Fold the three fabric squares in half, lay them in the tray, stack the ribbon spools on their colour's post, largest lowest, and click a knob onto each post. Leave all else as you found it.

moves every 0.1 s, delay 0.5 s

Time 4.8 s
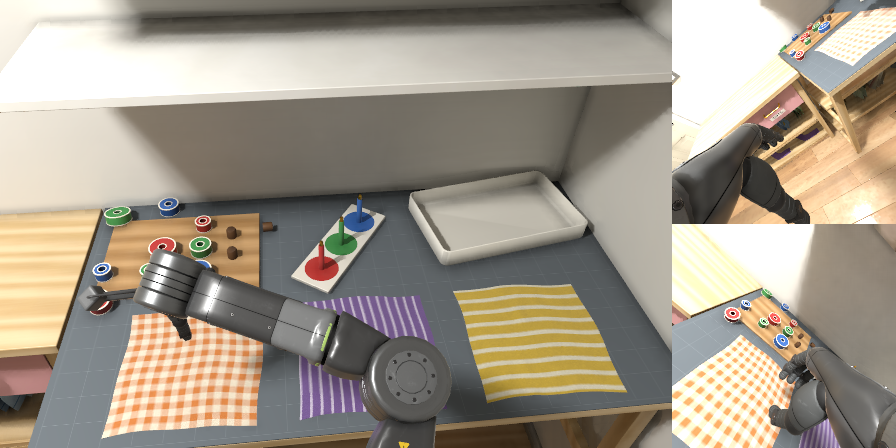C542 R444677390500600499480501598033t516526623i521573625m504576625r488575622l472577609e522646339 L342686298500600500509500400096t515512623i521394624m504394625r487393622l472396602e321691222

R517534532500498500500
R515534530500498500500
R510529522
R507520515501499501500
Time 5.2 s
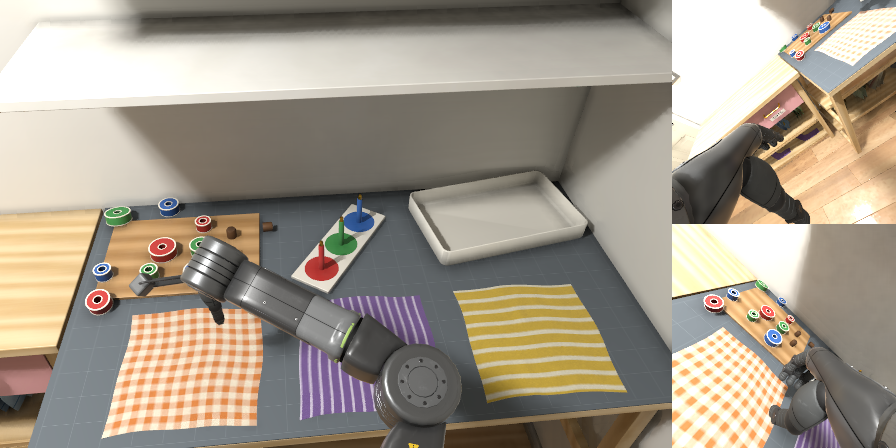C542 R452687404500600500476500597039t515520624i521574625m504574625r488575622l472577609e526653341 L342686298500600500509500400096t515512623i521394624m504394625r487393622l472396602e321691222

R504510507
hold
hold
hold
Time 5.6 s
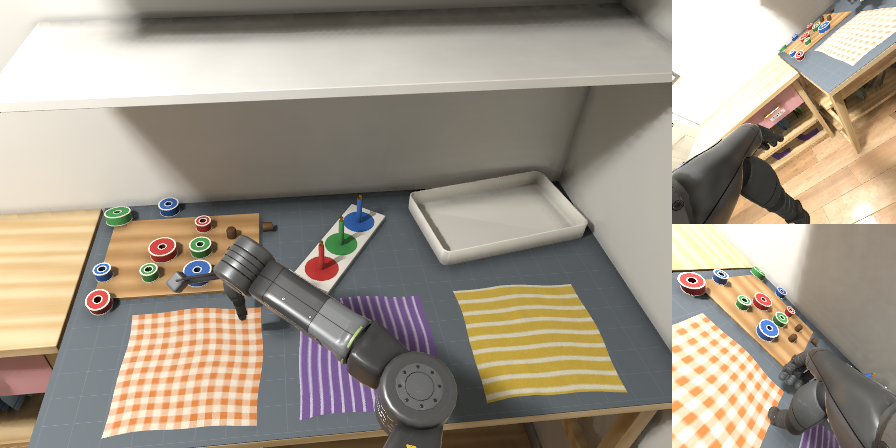C542 R458699416500600499474501596040t515519625i521575625m504575625r488575622l472577609e525661343 L342686298500600500509500400096t515512623i521394624m504394625r487393622l472396602e321691222

hold
hold
R501498499
R501497499
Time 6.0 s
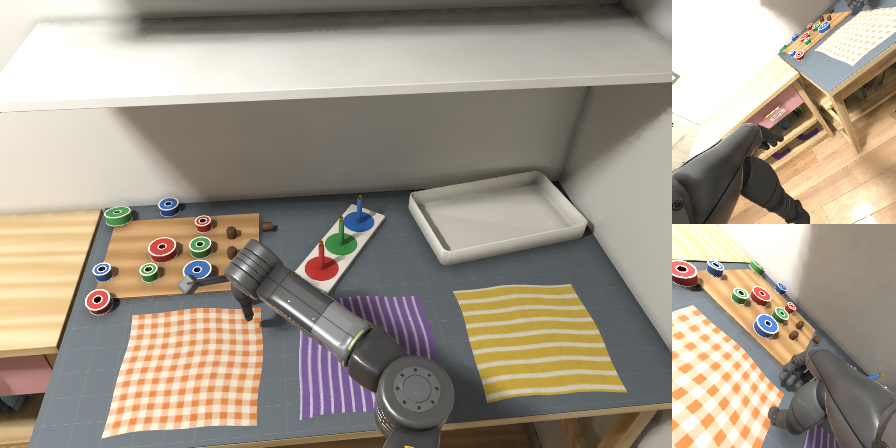C542 R458702418499600500473500596040t515519625i521575625m504575625r488575622l472577609e526663343 L342686298500600500509500400096t515512623i521394624m504394625r487393622l472396602e321691222

hold
hold
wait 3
L501499500
L500498501501500499500
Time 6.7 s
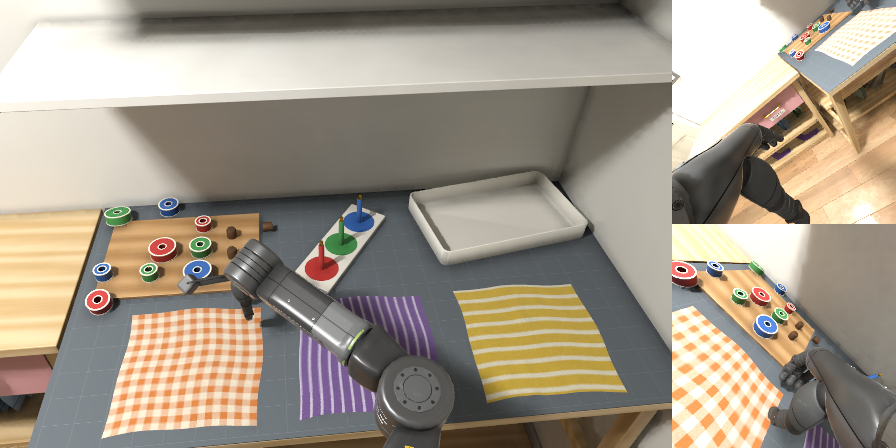C542 R458702418499600500473500596040t515519625i521575625m504575625r488575622l472577609e526663343 L342686298500600500509500400096t515512623i521394624m504394625r487393622l472396602e321691222

L500498502501499498500e499503504
L499498503501499497500e499503505
L499498504501499496500e498506508
L499497506501499496500e497506508
L499498507501499495500e497507509
R502498499 L498497508502498495500e498505510
L498497509502498494500e498506510
L498496510502498494500e497506514
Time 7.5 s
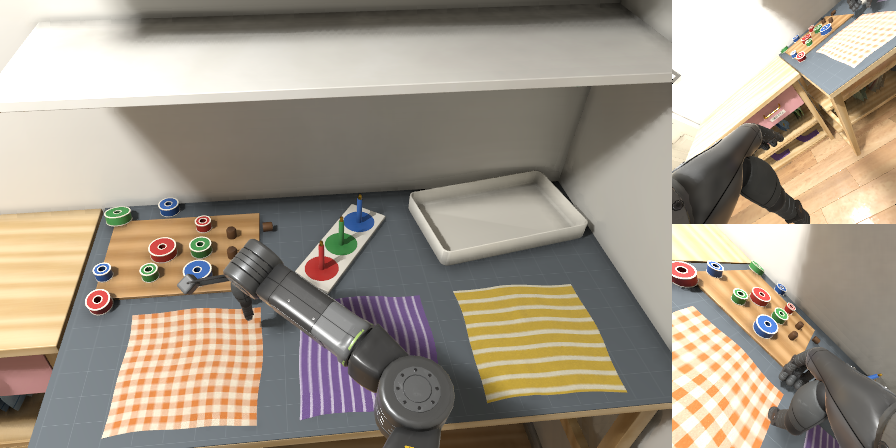C542 R458702418499600500473500596040t515519625i521575625m504575625r488575622l472577609e526663343 L342686299503600501510500401096t515512623i521394624m504394625r487393622l472396602e321693224

L498496511501499493500e497504513
L498496512501498493500e496506515
L498494514502498493500e497503516
L498495514501498493500e496505518
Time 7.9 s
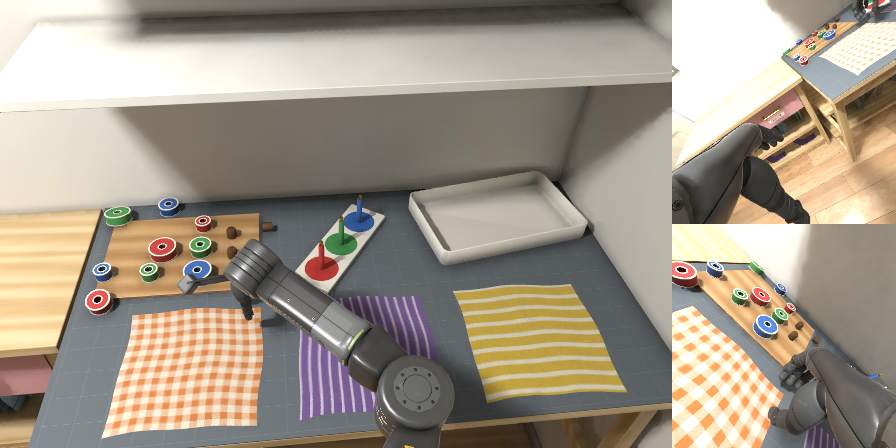C542 R458702418499600500473500596040t515519625i521575625m504575625r488575622l472577609e526663343 L341686302510599503512501401096t515512623i521394624m504394625r487393622l472396602e320695228

L497493516501498493500e496502519
L497494516501497493500e496502519
L497492517501497493500e497501519
L497491517500497493500e497499521
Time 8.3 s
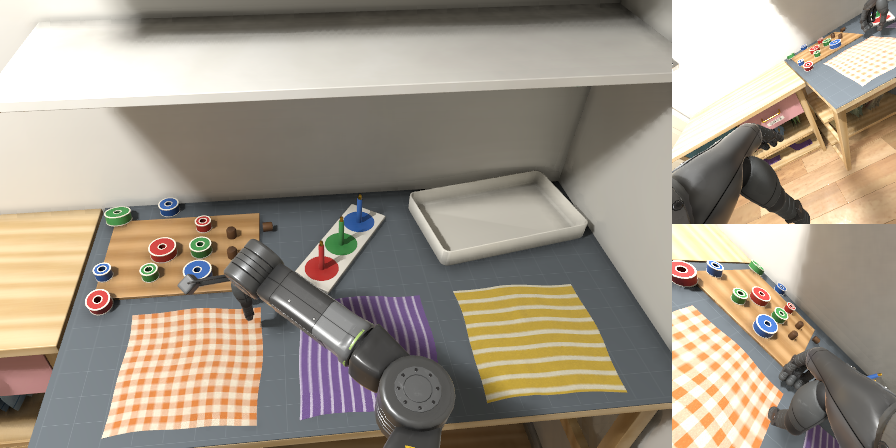C542 R458702418499600500473500596040t515519625i521575625m504575625r488575622l472577609e526663343 L340684307519598504514502401096t515512623i521394624m504394625r487393622l472396602e319697233

L497490517500497493500e497497520
L496490518500496494500e496495519
L496490518499496494500e496494518
L495488518499495494500e497493520
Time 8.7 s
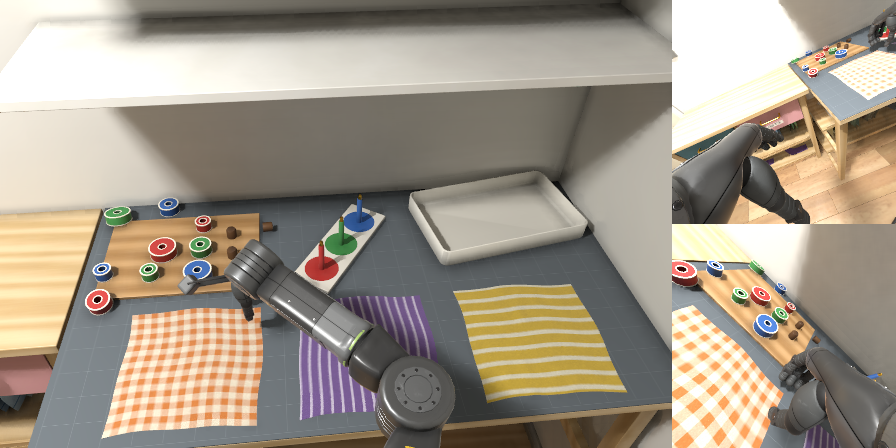C542 R458702418499600500473500596040t515519625i521575625m504575625r488575622l472577609e526663343 L339682314528596506518501402096t515512623i521394624m504394625r487393622l472396602e317698240

L495487517499494495500e497491517
L494487516499494495500e498489518
L493488515498493495500e497488514
L491486515498493496500e498487515
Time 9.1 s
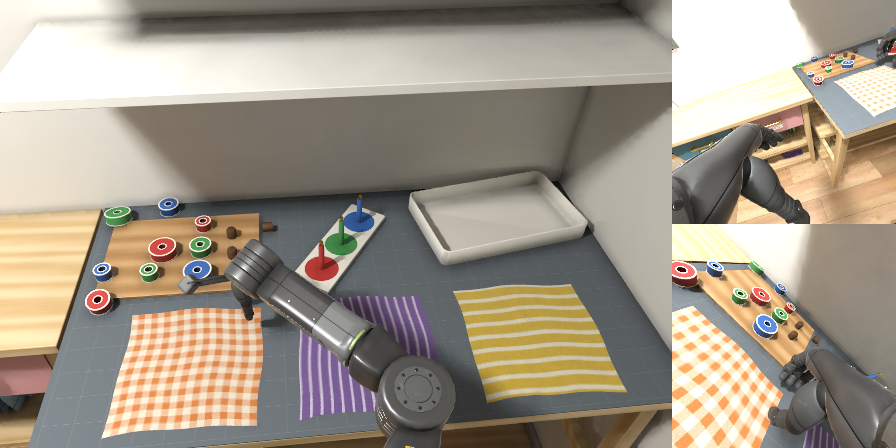C542 R458702418500600500473500596040t515519625i521575625m504575625r488575622l472577609e526663343 L338679320536593507522499402096t515512623i521394624m504394625r487393622l472396602e316696248

L490487514498492496500e498486513
L490487514498492496500e499488513
L492491515498493496500e499490512
L496495518498495496500e500493514
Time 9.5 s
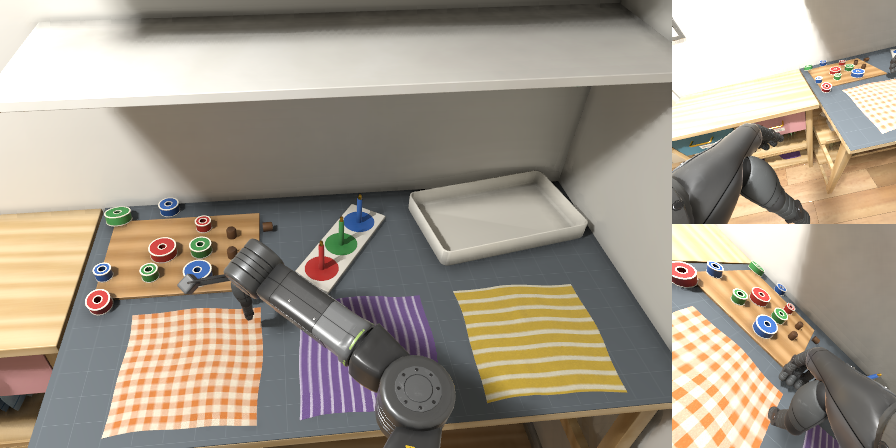C542 R459702418500600500473500596040t515519625i521575625m504575625r488575622l472577609e526663343 L336675327542590507528495404096t515512623i521394624m504394625r487393622l472396602e315692254

L503501523499497496500e501497518
L512506529499500496500e503502525
L521510535499504497500e505505531
L530511539500507499500e506502533
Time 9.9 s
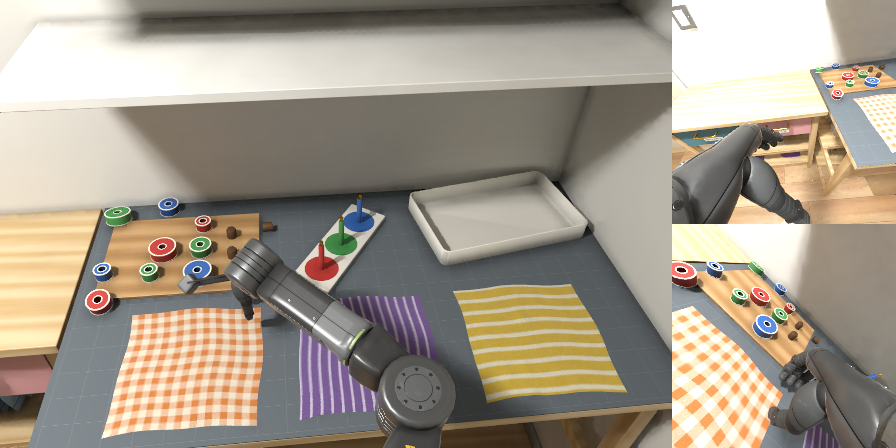C542 R459702418500600500473500596040t515519625i521575625m504575625r488575622l472577609e526663343 L332670333547588509537489408096t515512623i521394624m504394625r487393622l472396602e314687259

L538511541500509501500e508501536
L545510540501511503500e510499538
L549507538501512504500e512496540
L550504534501511505500e513492537
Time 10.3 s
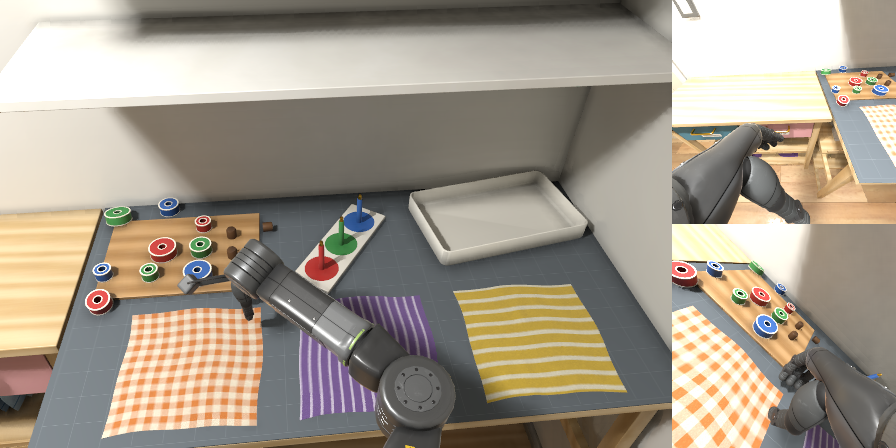C542 R458702418500600500473500596040t515519625i521575625m504575625r488575622l472577609e526663343 L333672343551586508539485409096t515512623i521394624m504394625r487393622l472396602e315687267

L550502531501511506500e514488536
L550500528502511508500e514485533
L549500525502510509500e515483532
L546498521503509510500e515481528
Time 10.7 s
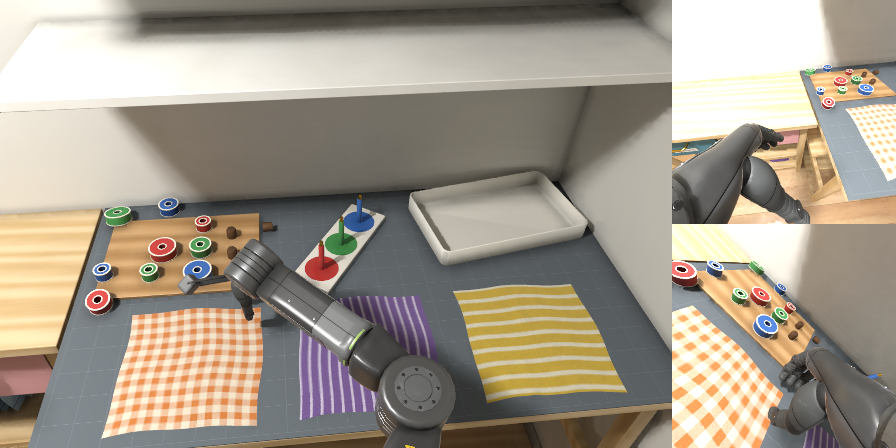C542 R458702418500600500473500596040t515519625i521575625m504575625r488575622l472577609e526663343 L348676358550587501527485405096t515512623i521394624m504394625r487393622l472396602e319686281

L544497518503509510500e516480526
L540497515503508510500e516479523
L537498513503507510500e516478521
L533497512503506511500e515478518
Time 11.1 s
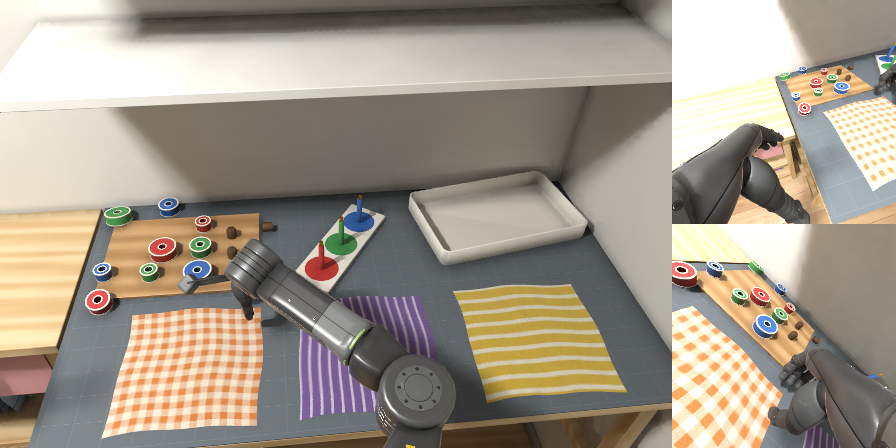C542 R459702418500600500473500596040t515519625i521575625m504575625r488575622l472577609e526663343 L366677370542591495514488402096t515512623i521394624m504394625r487393622l472396602e324681294

L530497510503506511500e515478516
L526497508503505510500e514480514
L522497506503504509500e513481511
L518497505503503509500e512482509
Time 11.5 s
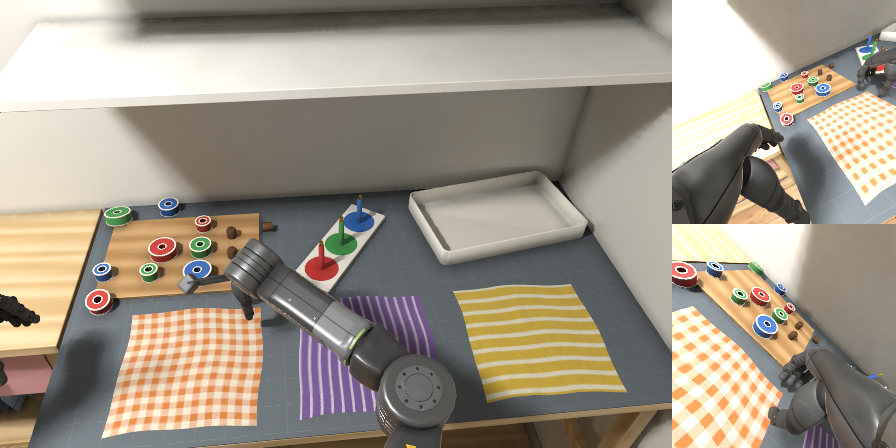C542 R459702418499600500473500596040t515519625i521575625m504575625r488575622l472577609e526662343 L381677377529596494504492400096t515512623i521394624m504394625r487393622l472396602e330672303

L516497504503503508500e511485508
L513497503502503507500e509487506
L511498503502502506500e508489505
R500498499 L508498503502501505500e507490504
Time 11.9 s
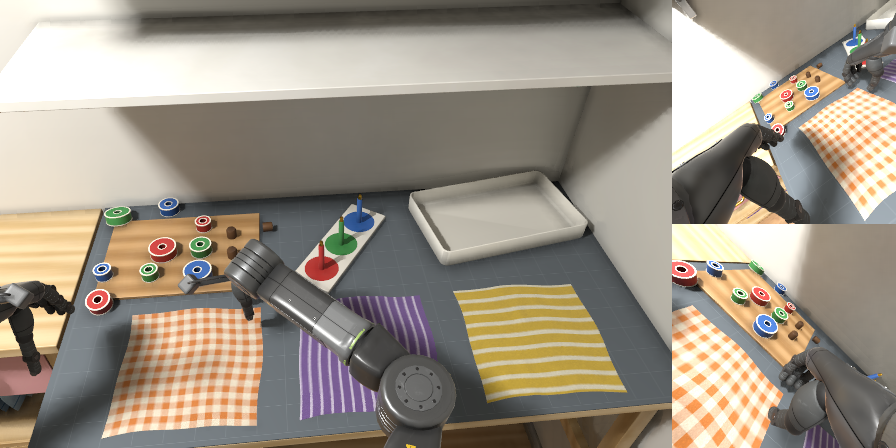C542 R459702418499600500473500596040t515519625i521575625m504575625r488575622l472577609e526663343 L391677381515599496497496400096t515512623i521394624m504394625r487393622l472396602e335664308

L506498501501501503500e505494503
L504498500501501502500e504497503
Le503497502
hold
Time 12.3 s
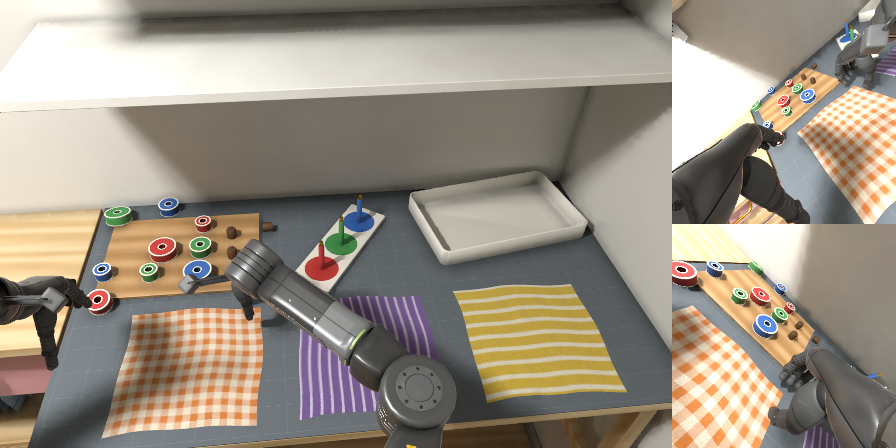C542 R459702418499600500473500596040t515519625i521575625m504575625r488575622l472577609e526663343 L397677383505600498494499400096t515512623i521394624m504394625r487393622l472396602e339659310

hold
hold
hold
hold
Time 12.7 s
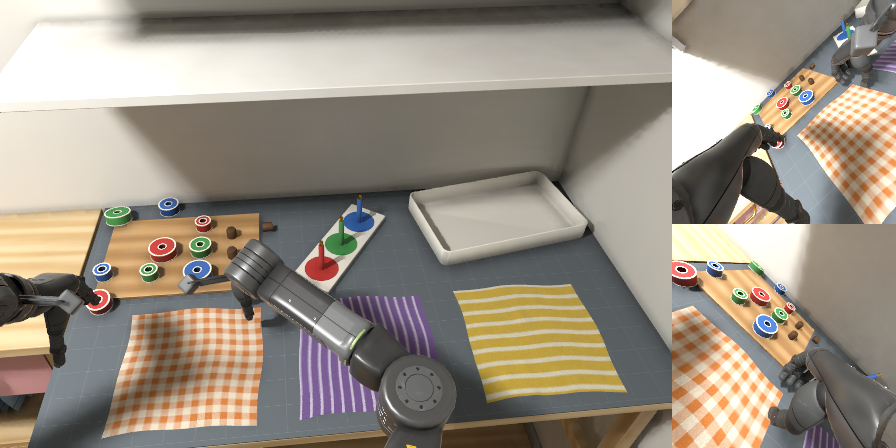C542 R458702418499600500473500596040t515519625i521575625m504575625r488575622l472577609e526662343 L398676384500600500492500400096t515512623i521394624m504394625r487393622l472396602e340656311

L501498498
L501497497
hold
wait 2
L502505506t500498501i500502501m500502500r500502500l500501501
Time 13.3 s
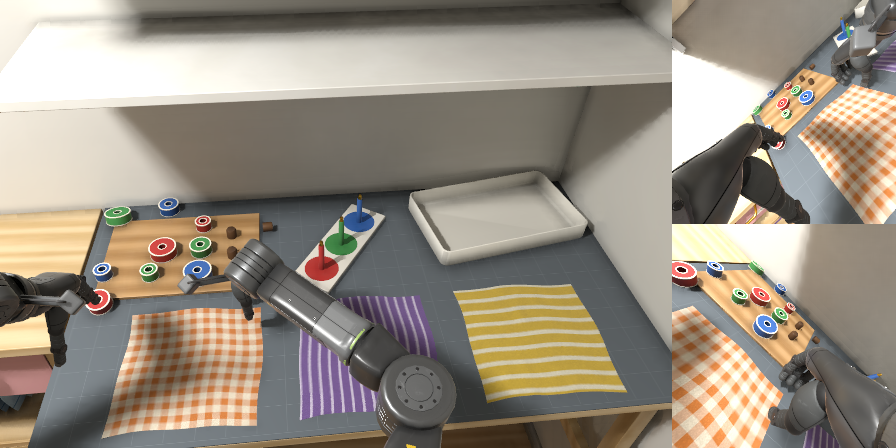C542 R458702418499600500473500596040t515519625i521575625m504575625r488575622l472577609e526663343 L398676384500600500492500400096t515512623i521394624m504394625r487393622l472396602e340656311

L504511513t500493501i500507501m500508500r500508500l500505503
L507519522t500489501i500511501m500512500r500512500l500508504
L510523527500500501500t500487500i500513500m500512500r500512500l501508504
L511527530t500488500i500511500m500512500r500512500l501508504
L511528532t500488500i500511500m500512500r500512500l500508503
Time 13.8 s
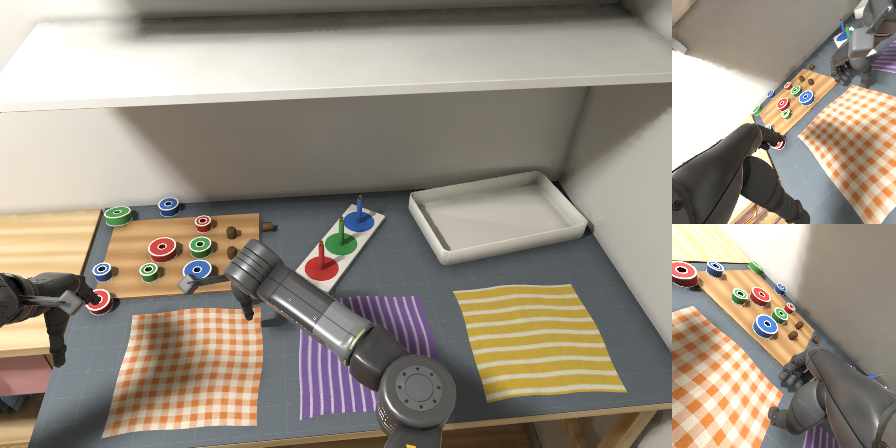C542 R458702418499600500473500596040t515519625i521575625m504575625r488575622l472577609e526663343 L398676383500600500492500400096t515512623i521394624m504394625r487393622l472396602e340656311

L510527532t500486500i500512500m500512500r500512500l500510502
L510527532t500488500i500511500m500512500r500512500l500512501
L510527532t500495500i500502500m500501500r500505500l500508500
L510527530t501482497i500508499m500504499r500504500l500506500e524511517
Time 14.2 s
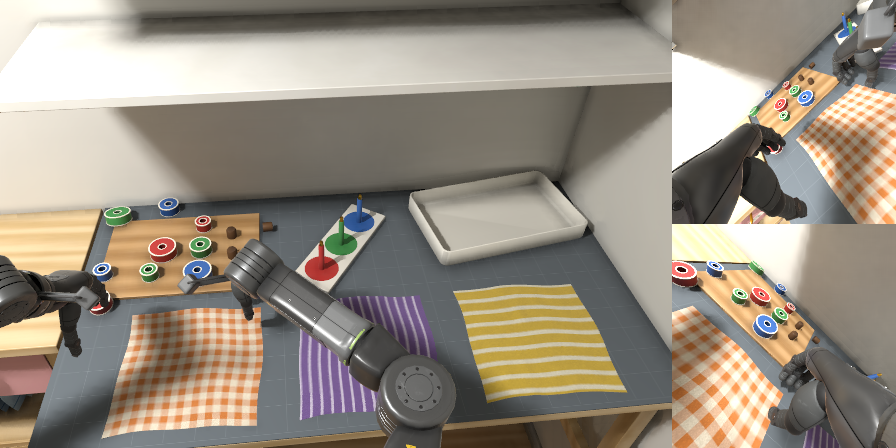C542 R458702418499600500473500596040t515519625i521575625m504575625r488575622l472577609e526663343 L401683392500600500492500400075t515498624i521409625m504407625r488407622l472404607e345660317

L508522525t500499500i500503500m500503500l500501500e520508512
L506514517t500493499i500506499m500505499l500502500
L503506508t499506501i500499500m500502500
hold
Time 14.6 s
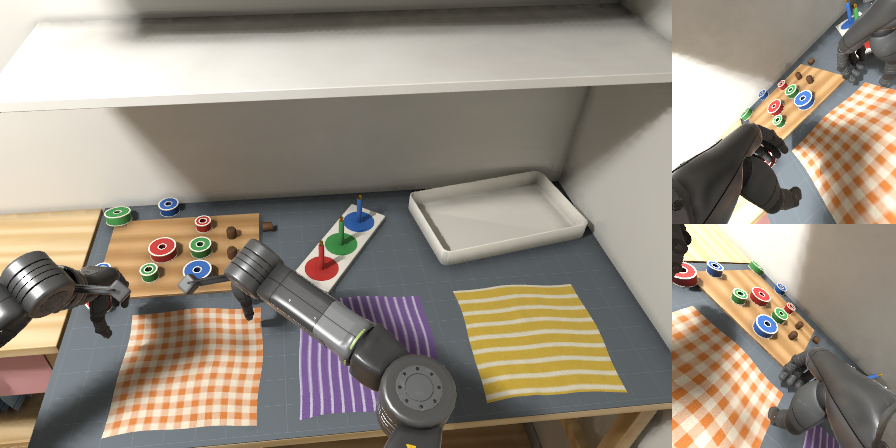C542 R458702418499600500473500596040t515519625i521575625m504575625r488575622l472577609e526662343 L405694404500600499492499400045t515483624i521423626m504423625r488423622l473419610e353665323

hold
hold
hold
R500503499 L500502498
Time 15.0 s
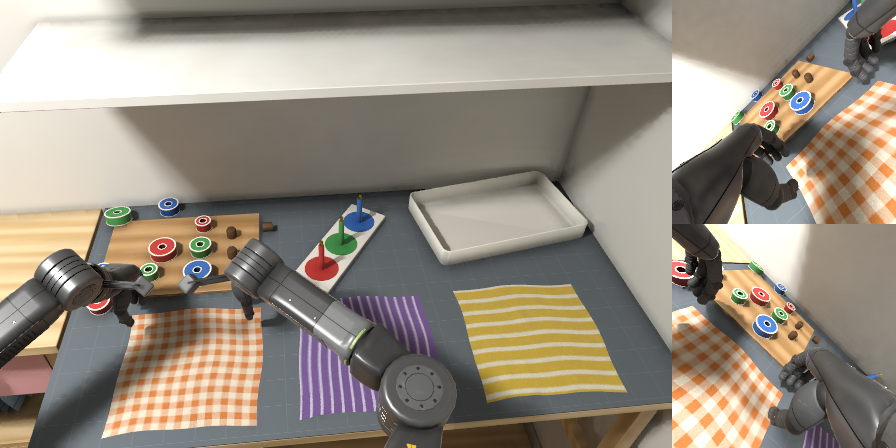C542 R459702418499600500473500596040t515519625i521575625m504575625r488575622l472577609e526662343 L408702413500600499492499400033t515475624i521428625m504426625r488425622l472422609e359667327

R500508498 L500507498
R499515498500500499500 L500513498
R499517498 L501516498
R498516497 L501514497
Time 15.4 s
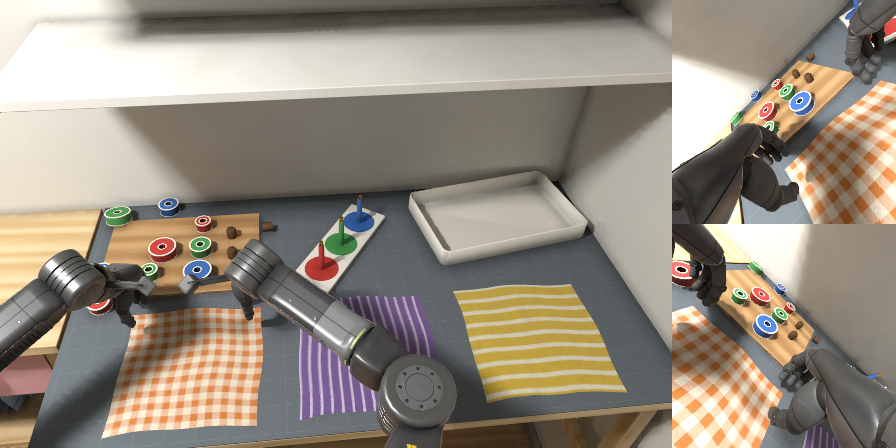C542 R459702418499600500473500596040t515519625i521575625m504575625r488575622l472577609e526662343 L408702414500600500492500400039t515480624i521426625m504426625r488425622l472423609e359667327

R499511497 L501510497
R500505498 L501504498
L500501499500500499500
hold
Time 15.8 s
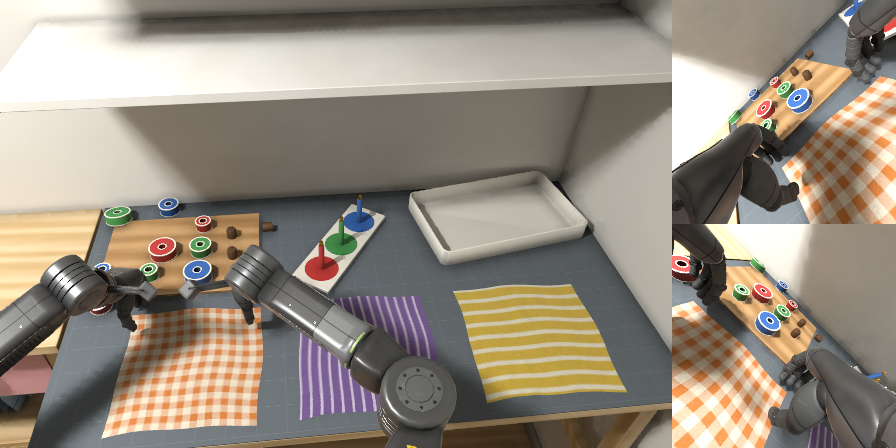C542 R458707418500600500473500596040t515519625i521575625m504575625r488575622l472577609e526664343 L408707414500600500493500400039t515480624i521426625m504426625r488425622l472423609e358669327

L500499499
hold
hold
hold
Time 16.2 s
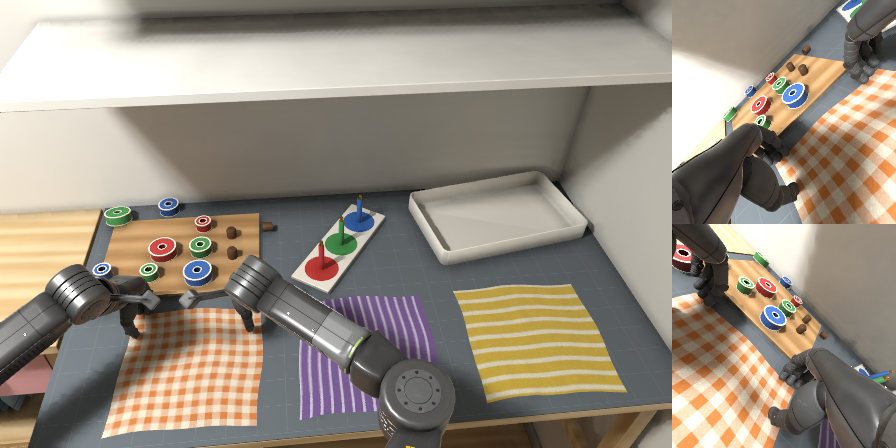C542 R458710417500600500473500596040t515519625i521575625m504575625r488575622l472577609e527666343 L408710413500600500492500400039t515480624i521426625m504426625r488425622l472423609e357671326

hold
R499498499
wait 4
R501500498 L500500499
R501502498 L500501499
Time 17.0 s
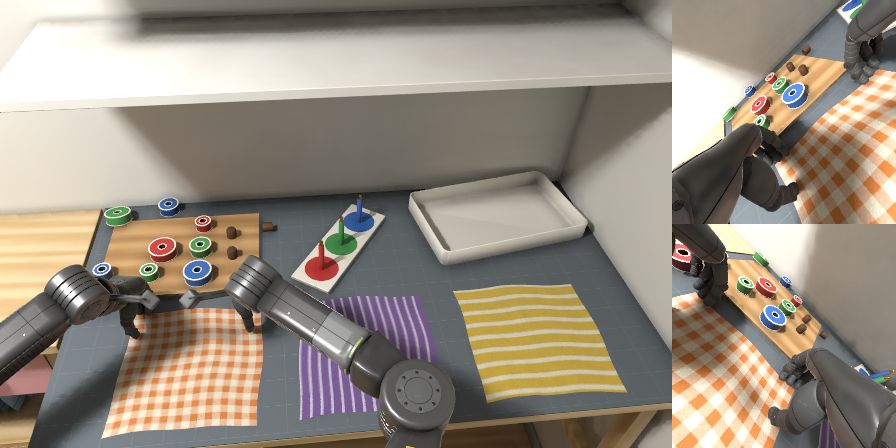C542 R458710417500600500473500596040t515519625i521575625m504575625r488575622l472577609e526666343 L408710413500600500492500400039t515480624i521426625m504426625r488425622l472423609e357671326

R500503499 L500503499
R500503499 L500503499
R500504499 L500503499
L500504499t501501500
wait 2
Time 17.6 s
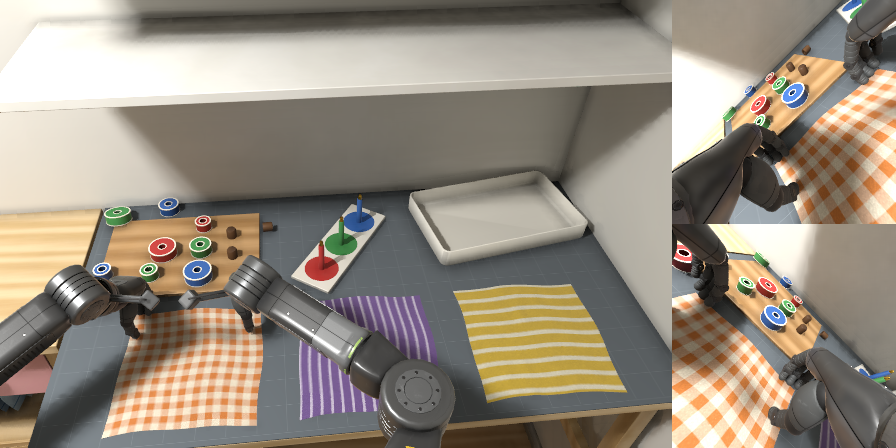C542 R458710417500600500473500596040t515519625i521575625m504575625r488575622l472577609e527666343 L408710413501600500492500400039t515480624i521426625m504426625r488425622l472423609e357672326

Li500500501m500500501
Ri500499501 Lt501501501
Lm500499501
hold
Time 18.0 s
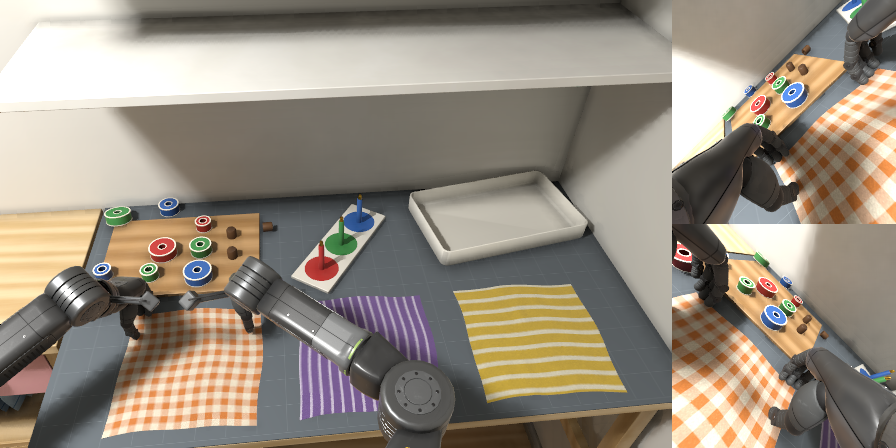C542 R458710417500600500473500596040t515519624i521575625m504575625r488575622l472577609e526666343 L408710413501600500492500400039t515480624i521426625m504426625r488425622l472423609e357672326

Lt501502500i500499500
Rt501506500i500493500m500496501r500495500l500495500 Lt501495500i500507500m500505500r500505500l500504500
L500504499t500495500
Ri500492499m500495500r500495500l500495500 L500503499m500506500r500505500l500504500
Rt500506500i500497499m500494500r500495500l500495500 Lt500495500i500503499m500506500r500505500l500505500
R501504498t500507500m500494500r500495500l500495500 Lt500495500m500506500r500505500
Rm500494500r500495500l500495500 Lt500495500m500506500r500505500l500505500
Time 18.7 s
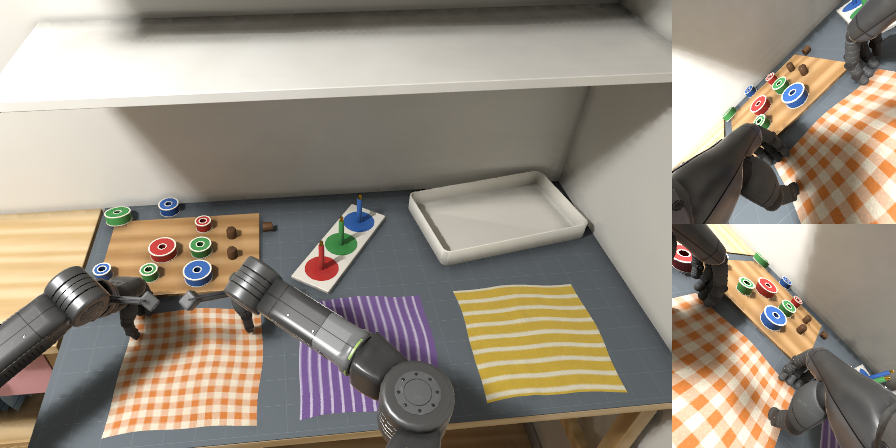C542 R458710417500600500473499596040t515519625i521573626m504574625r488573622l472575609e526666343 L408710413501600501492501400038t515480624i521427626m504427626r488426622l472424609e357672326

R501503499t500503499m500494499r500495500l500495500 L500503498t500494500m500502500r500505500l500505500
Rm500494499r500495500l500495500 Lt500494500m500502499r500505500l500506500
Rm500494500r500494500l500495500 Lt500494500r500505500l500506500
Rm500495500r500494500l500495500 Lt500493499r500505500l500506500
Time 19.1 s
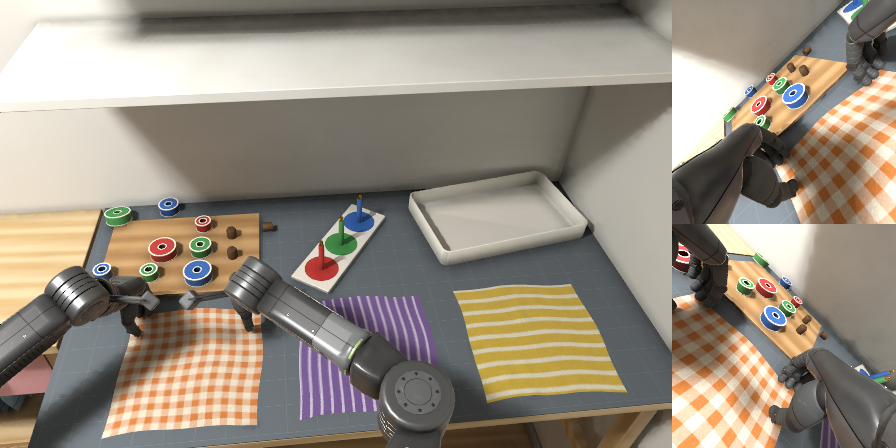C542 R458710417500600500473500596031t515522625i521570626m504567626r488566622l472568609e526666343 L408710413501600501492501400028t515475625i521430626m504433626r488433622l472430609e357672326

Rm500495500r500494500l500495500 Lt500493499r500505500l500506500
Rm500495500r500494500l500495500 Lt500497499r500501500l500502500
R500503500m500495500r500494500l501494500 Lt502481494i500508498m500504499r500496500l501495500
Rm500494500r500494500l501494500 Lt504467485i500517495m500509497l501495500
